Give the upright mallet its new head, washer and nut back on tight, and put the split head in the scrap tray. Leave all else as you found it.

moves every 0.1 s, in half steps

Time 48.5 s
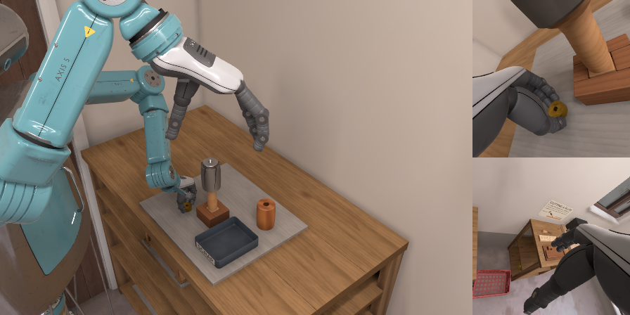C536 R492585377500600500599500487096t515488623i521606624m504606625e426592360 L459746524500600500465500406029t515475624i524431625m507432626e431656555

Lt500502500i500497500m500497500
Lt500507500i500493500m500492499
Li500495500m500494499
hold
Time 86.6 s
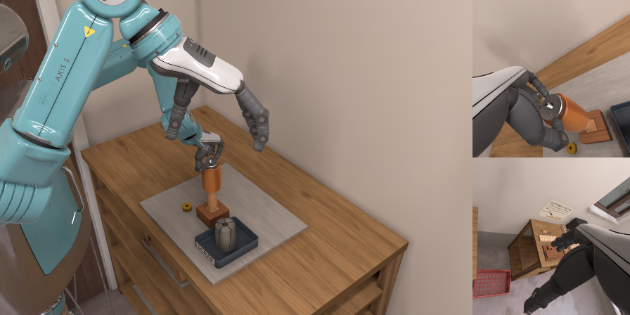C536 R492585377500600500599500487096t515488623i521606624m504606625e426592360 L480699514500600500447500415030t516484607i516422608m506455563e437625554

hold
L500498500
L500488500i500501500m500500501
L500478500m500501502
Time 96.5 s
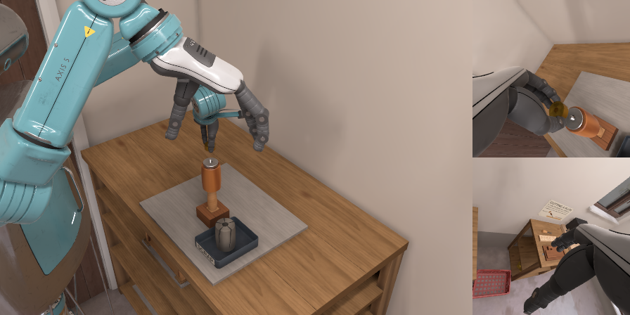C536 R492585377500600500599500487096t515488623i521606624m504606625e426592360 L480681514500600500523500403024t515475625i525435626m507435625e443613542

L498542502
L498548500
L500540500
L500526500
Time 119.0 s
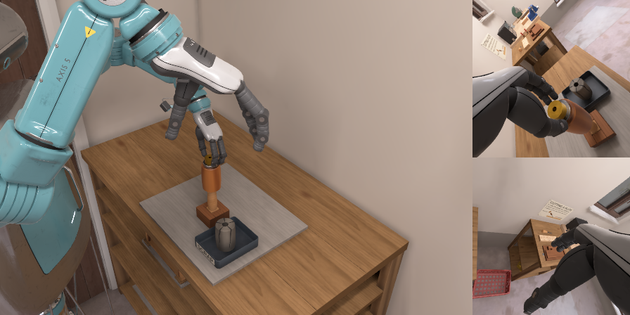C536 R492585377500600500599500487096t515488623i521606624m504606625e427592360 L480692514499600501431499573039t515480624i524426625m507427625e408632573

L500498498500420500500
L500500500500420500500
L500500500500416500500
L502500500500408498500
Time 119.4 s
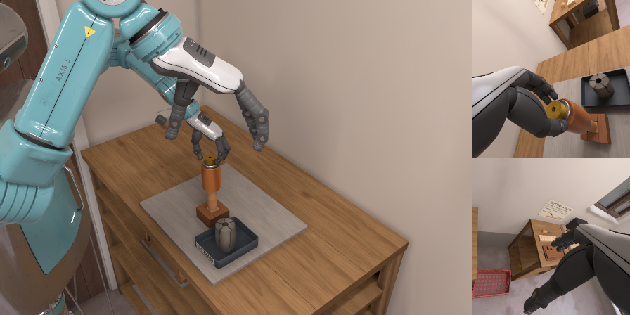C536 R492585377500600500599500487096t515488623i521606624m504606625e427592360 L480692514499600500402499521039t515480624i524426625m507427625e407633573

L504498500500402498500
L502498500500396498500
L502500500500390500500
Re500500502 L502500500500386500500e602478435
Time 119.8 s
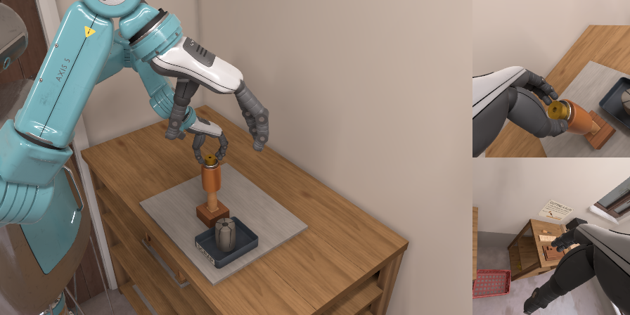C536 R492585377500600500599500487096t515488623i521606624m504606625e427592360 L480692514500600499415499447039t515480624i524426625m507427625e421631566

L502500500502386500500
L502498500502386500500e587486425
L498502500500386502500t500498500i500502500m500502500e573482426
Re500500500 L498500500500386502500t500495500i500505500m500505500e558466428
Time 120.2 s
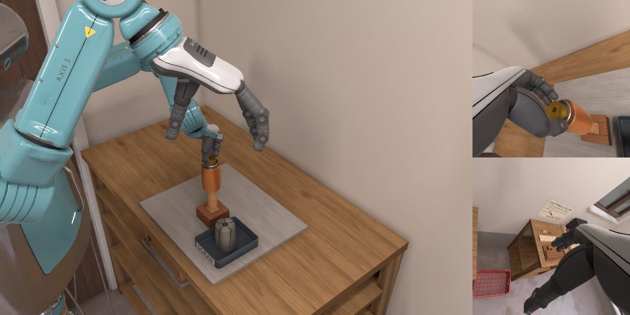C536 R492585377500600500599500487096t515488623i521606624m504606625e427592360 L480692514500600499481499402037t515480624i524427625m507427625e439627552

L500498500502392502500t500495500e544462435
L500498500502428500500t500495500i500505500m500505500
L500498500500470500500t500496500i500505500m500505500
Lt500496500i500505500
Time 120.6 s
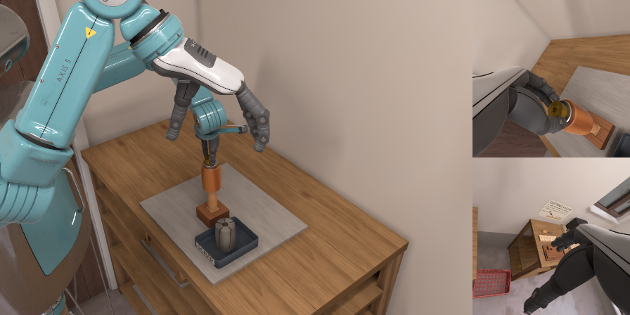C536 R492585377500600500599500487096t515488623i521606624m504606625e427592360 L480691514500600500524500403028t515475625i524432625m507432625e445622543

Lt500501500i500503500m500499500
Lt500494498m499502499
L502502500500506500500t501487497i499504499m499505498
L502502500500542500500t501482496i499506498m499508498
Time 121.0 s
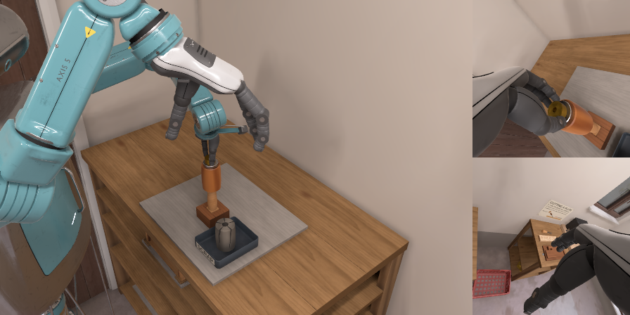C536 R492585377500600500599500487096t515488623i521606624m504606625e427592360 L480692514500600500519500402026t516474624i524434626m506433625e445623543

L500500500500584500500t501484496i499507498m500507498e473484533
L498500500500608500500i499508498m500508498
L498502500500612500500m500508497
L500502500500612500500
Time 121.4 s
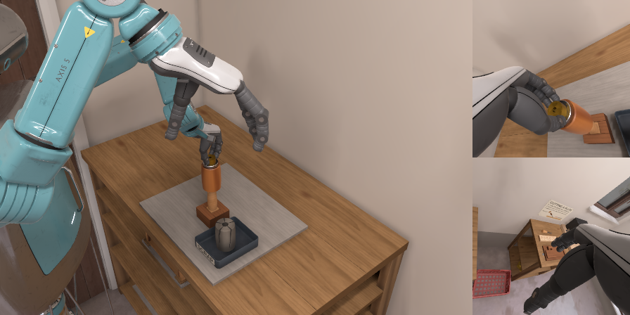C536 R492585377500600500599500487096t515488623i521606624m504606625e427592360 L480692514500600500446500416025t516473624i524434626m506433625e437621552

L500502500498614500500
L500502502498614500500
L498500502500612500500
L500500502500606500500
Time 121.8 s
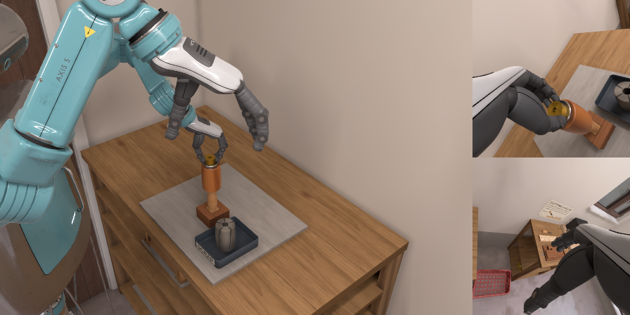C536 R492585377500600500599500487096t515488623i521606624m504606625e427592360 L480692514499600500404500473025t516473624i524434626m506434625e418627568

L500502500498598500500
L500502500498592500500
L500502502498586500500
L502502502500582500500
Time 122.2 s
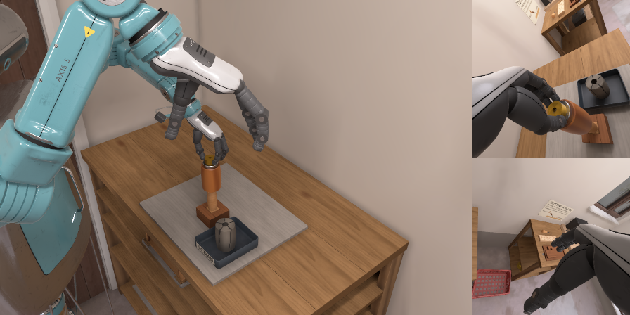C536 R492585377500600500599500487096t515488623i521606624m504606625e427592360 L480692514500600500412500547025t516473624i524434626m506434625e406633573

L502502502500580500500
L502502502500582500500
L502502502500582500500t499485496
L500502500500590500500
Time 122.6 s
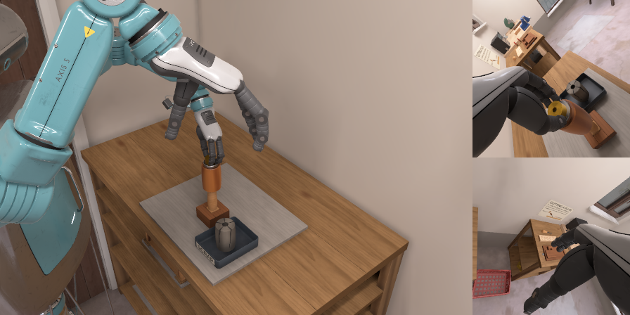C536 R492585377500600500599500487096t515488623i521606624m504606625e427592360 L480692514500600500453500588025t516473624i524434626m506434625e409632572

L500502500500598500500
L500502500500606500500
L500502500500612500500
L500502498500616500500
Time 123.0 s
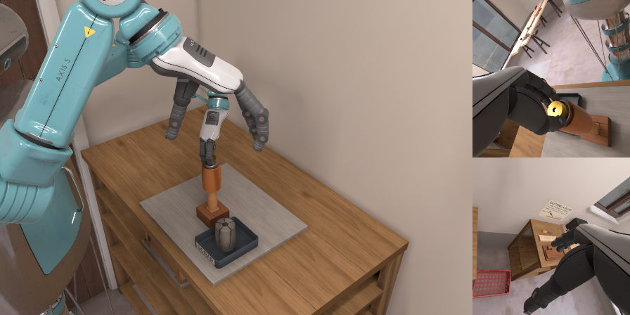C536 R492585377500600500599500487096t515488623i521606624m504606625e427592360 L480692514500600499528501596025t515473624i524434626m506434625e424630564

L500500498502616500500
L500500498502614500500e578494429
L500502500502614500500t499486496m500506498
L500500500502586500500t500494499i499503499m500503499e548488446
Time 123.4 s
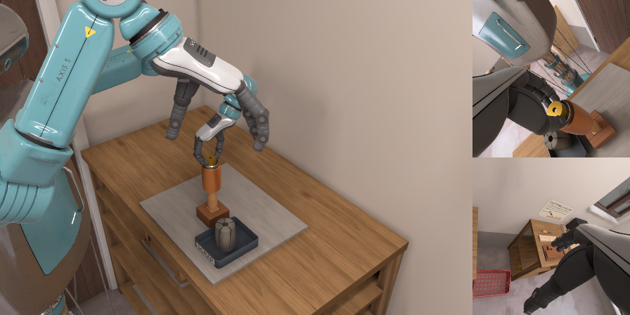C536 R492585377500600500599500487096t515488623i521606624m504606625e427592360 L480692514501600499584500554025t515473624i524434626m506434625e440630551

L500500500504546502500t500501500i500499500m500499500
L500500502504514500500
L500502502502496500500t500501500i500498500m500498500
L500500502500460500500t500502500i500498500m500498500
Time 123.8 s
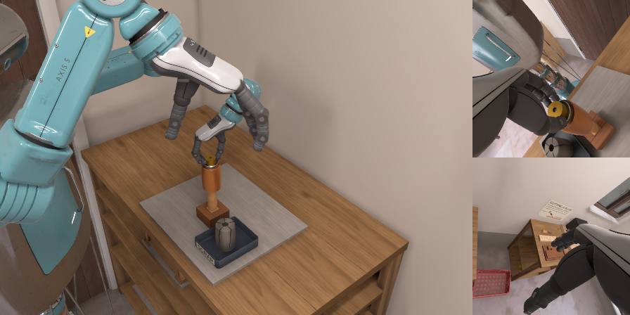C536 R492585377500600500599500487096t515488623i521606624m504606625e427592360 L480692514500600500591500541029t516475624i524432626m506432625e443629547

L500500500500418500500t500504500i500496500m500496500
L498500500500394500500t500505500i500494500m500495500e442500564
L498500502500388500500t500503500i500496500m500496500
L500500500500386500500
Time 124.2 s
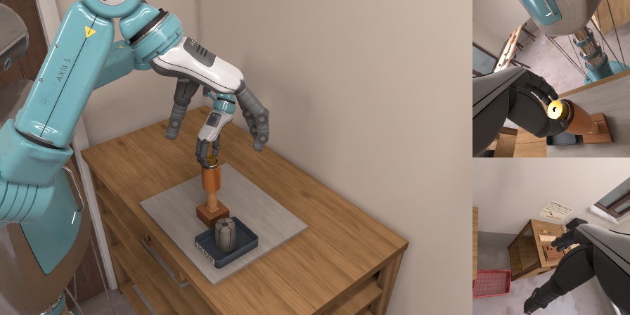C536 R492585377500600500599500487096t515488623i521606624m504606625e427592360 L480692514500600501539500592038t516480624i524427626m506427625e432629559

L500500500500386500500
L500500500500390500500
L498500500500394498500
L498500500498400498500
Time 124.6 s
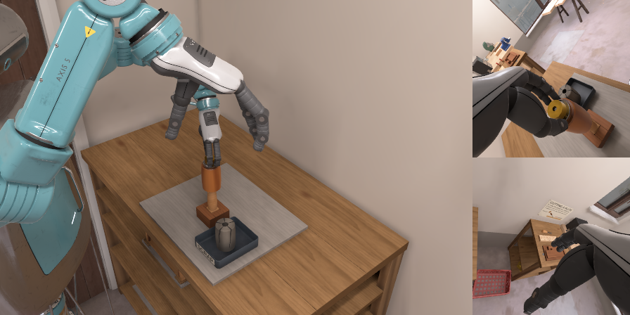C536 R492585377500600500599500487096t515488623i521606624m504606625e427592360 L480692514500600501461499592038t516480624i524427626m506426625e414632570

L500498498498410500500
L500498498498418500500
L500500498500420500500
L500500500500418500500
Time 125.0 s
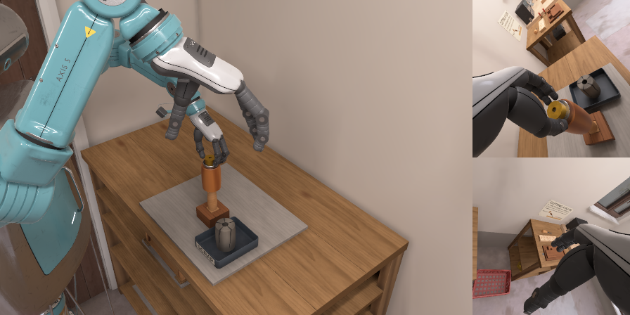C536 R492585377500600500599500487096t515488623i521606624m504606625e427592360 L480692514499600501420499560038t516480624i524427626m506426625e406634573

L500500500500418500500
L502498500500412498500
L502500500500404498500
L504498500500398498500
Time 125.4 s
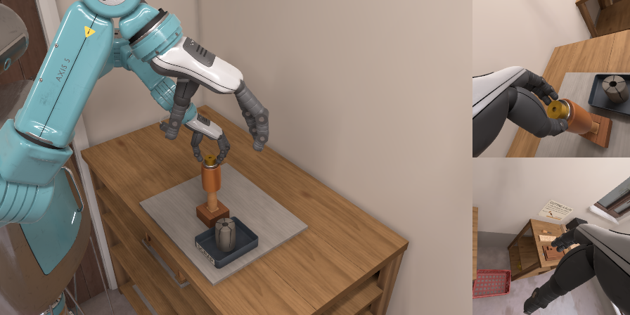C536 R492585377500600500599500487096t515488623i521606624m504606625e427592360 L480692514500600500400500491038t516480624i524427626m506426625e411633572

L502500500500392500500
L502500500500386500500e602478439
L502500500500384500500e600474429
L502500500502386500500
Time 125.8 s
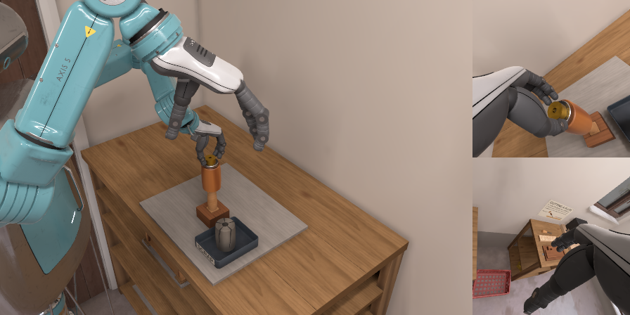C536 R492585377500600500599500487096t515488623i521606624m504606625e427592360 L480692514500600499431499428038t516480624i524427626m506426625e430629560

L500500500502386502500t500498500i500501500e576486429
Re500500504 L498502500502386502500t500494500i500506500m500505500e562470428
L500500500502386502500e548462434
L500498500500414500500t499495500i500506500m500505500e530470453
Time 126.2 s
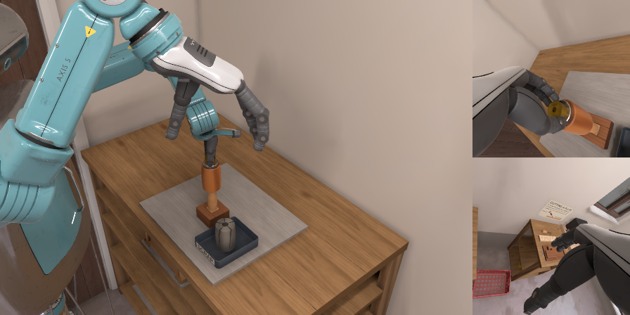C536 R492585377500600500599500487096t515488623i521606624m504606625e427592360 L480692514500600500515500401029t516475624i524432626m506430625e444624545

L500498500500460500500t500496500i500506500m500505500
Lt500501500i500501500m500505500
Lt501499500i500502500m500501500
Lt501492498i499504499m500502499
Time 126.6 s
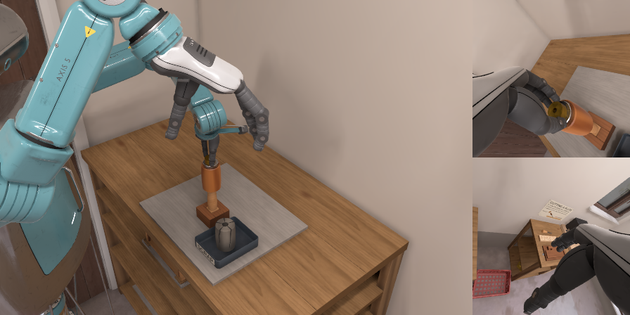C536 R492585377500600500599500487096t515488623i521606624m504606625e427592360 L480692514500600500524500403028t515476625i524434626m506433626e445622543

L500500498500526500500t502481495i499508497m500505497
L500500500500566500500t502475492i498512496m500510496
L500500502500594500500t502476492i498513496
L500500500500604500500t502474491i498514496m499512496e456492551
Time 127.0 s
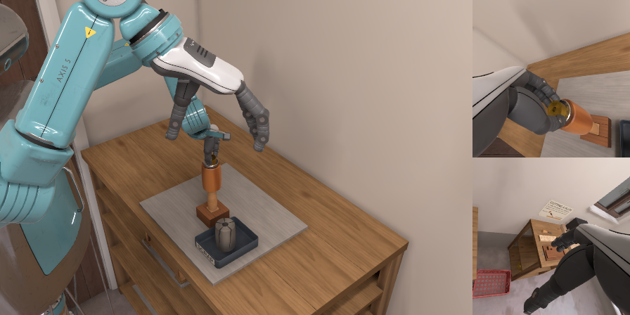C536 R492585377500600500599500487096t515488623i521606624m504606625e427592360 L480692514500600500474500403023t516472624i524434625m506433625e441622548

L498500500500604500500t502471490i497516495m499513495
L498500500498604500500t503469488i497517494m499515494
L500500500498602500500t503468487i497518494
L500500500500602500500
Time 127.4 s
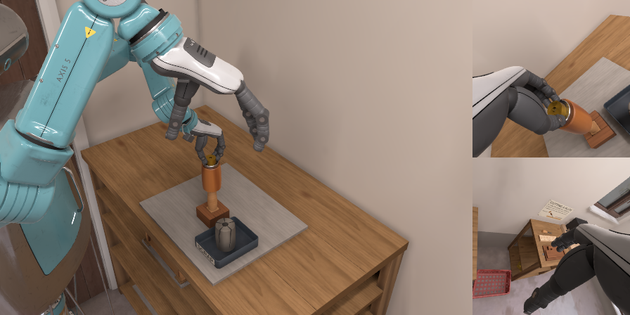C536 R492585377500600500599500487096t515488623i521606624m504606625e427592360 L480692514500600500415500448023t516472624i524435625m505434625e427624561

L500500500500604500500t502468487
L500500500500604500500
L500500502498600500500
L500500502498592500500
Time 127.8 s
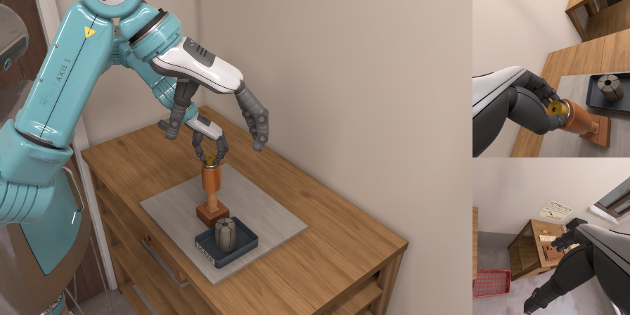C536 R492585377500600500599500487096t515488623i521606624m504606625e427592360 L480692514499600500402499519022t516472624i524435625m505434625e410631572

L502502502498586500500
L502502502500584500500
L502500502500584500500
L502500502500586500500
